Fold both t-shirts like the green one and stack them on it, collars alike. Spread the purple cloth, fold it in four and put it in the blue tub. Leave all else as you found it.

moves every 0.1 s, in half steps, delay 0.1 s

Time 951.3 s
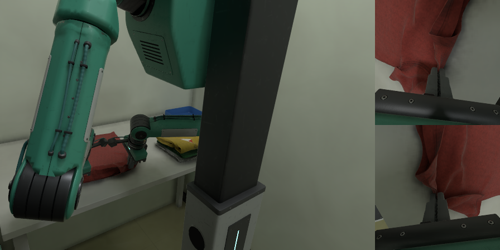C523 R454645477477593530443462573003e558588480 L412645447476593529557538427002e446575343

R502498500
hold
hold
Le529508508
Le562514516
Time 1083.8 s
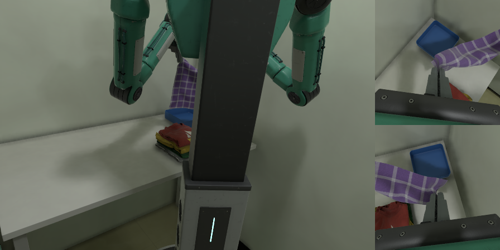C523 R546561584477585548584493554002e621559504 L495553575515585551592507462002e449568488

L498498498
hold
R498498498
hold
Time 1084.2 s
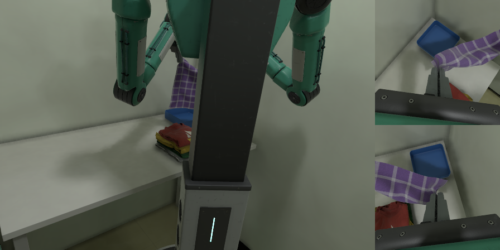C523 R546561584477585548584493554002e621559504 L495553575514585551592508462002e452568486

hold
B500500502
L500498496 B499501510
B498502522
B496503535
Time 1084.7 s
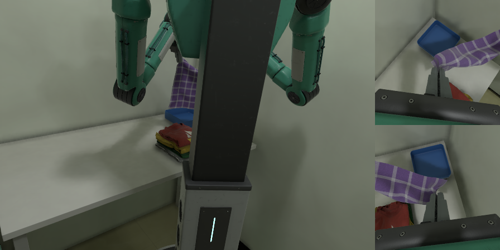C523 R543561584476585547583493556002e619559506 L493553574513585552593508464002e450569483

B495504547
B493505557
B492506565
B492506572
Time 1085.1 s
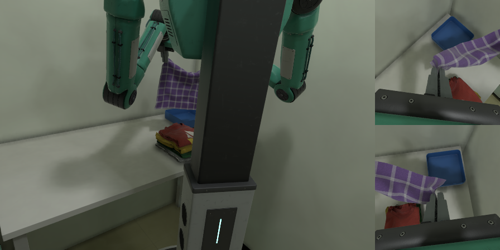C523 R523561583470585544575493565002e609559514 L474553566506585553597508476002e445569473

B492506576
B492506576
B492506574
B492506571
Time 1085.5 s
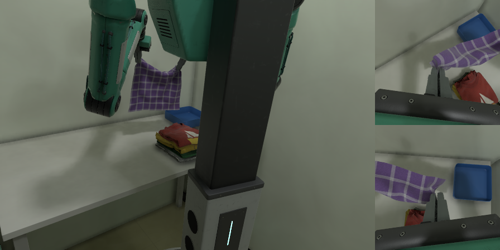C523 R485561574460585535557493582002e582559530 L441553545493585553600507501002e436569444

B493506564
B494505556
B495504546
B496503534
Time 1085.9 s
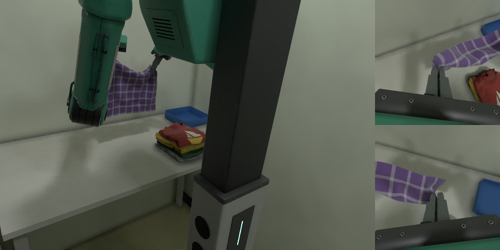C523 R461561562455585528542492590002e567559534 L423553526485585551598507517002e434569429

B498502520
hold
hold
B500500500
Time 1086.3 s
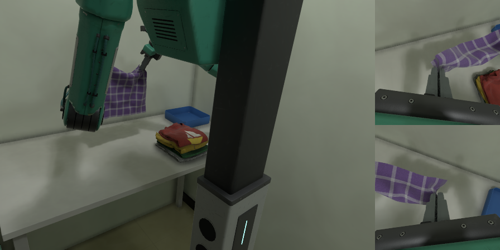C523 R452561556453585525536492593002e560559536 L416553518481585550597507524002e434568421

hold
hold
hold
hold
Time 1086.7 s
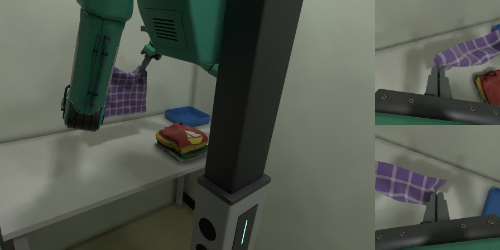C523 R452561556453585525536493593002e560559536 L416553518481585550597508524002e434569421

R496498482500502500500 L494500485500502500500
R490500465500504500500 L486500469500504500500
R485502445500506500500 L476502453500504498500
R482504434500508500500 L470506439500506498500
